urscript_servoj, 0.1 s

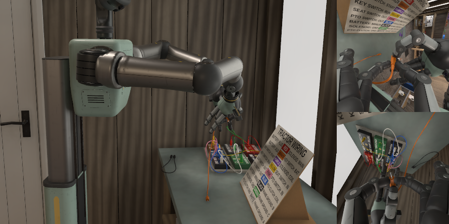R joints 86 17 -84 91 -56 6 -40, 534 153 279, 1 64 -77, -91 -32 -27, 6, tips 0 -14 129, 23 87 140, 0 9 131, -23 87 140. L joints 111 67 -123 111 -28 32 -125, 526 173 294, 12 -79 -61, -9 -62 78, 4, tips 0 12 144, 23 -85 142, 0 -10 146, -23 -84 143. Torso joints 859. Base. Camera 369 -1378 606, -5 98 -19, 100 6 1
servoj([1.4976, 0.2925, -1.4747, 1.5906, -0.9757, 0.1089, -0.6926]) # right
rq_move(244) # right
set_thumb([0.000, -0.014, 0.129]) # right
set_index([0.023, 0.087, 0.140]) # right
set_middle([0.000, 0.009, 0.131]) # right
set_ring([-0.023, 0.087, 0.140]) # right
servoj([1.9356, 1.1681, -2.1448, 1.9350, -0.4927, 0.5623, -2.1821]) # left
rq_move(247) # left
set_thumb([0.000, 0.012, 0.144]) # left
set_index([0.023, -0.085, 0.142]) # left
set_middle([0.000, -0.010, 0.146]) # left
set_ring([-0.023, -0.084, 0.143]) # left
set_torso([0.859])
set_base([0.000, 0.000, 0.0000])

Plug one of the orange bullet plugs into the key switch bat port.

servoj([1.4971, 0.2937, -1.4744, 1.5913, -0.9752, 0.1092, -0.6932]) # right
rq_move(250) # right
set_thumb([0.000, -0.013, 0.128]) # right
set_index([0.023, 0.088, 0.140]) # right
set_middle([0.000, 0.008, 0.130]) # right
set_ring([-0.023, 0.087, 0.141]) # right
servoj([1.9364, 1.1693, -2.1449, 1.9351, -0.4934, 0.5633, -2.1827]) # left
rq_move(255) # left
set_thumb([0.000, -0.014, 0.129]) # left
set_index([0.023, -0.083, 0.143]) # left
set_middle([0.000, 0.029, 0.119]) # left
set_ring([-0.023, -0.083, 0.143]) # left
set_base([0.000, 0.000, -0.0004])
